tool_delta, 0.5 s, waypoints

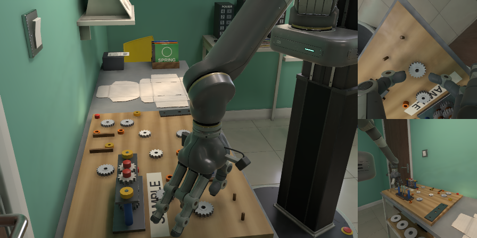R 59 503 625, 0 100 1, -68 1 -73, 49, tips 0 -37 159, 30 124 158, 0 35 161, -30 122 159. Base. Camera 555, 0 43 90, 100 0 0

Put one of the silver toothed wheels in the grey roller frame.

R499500517500500500501t500500500i500500500m500500500r500503497 B500500500
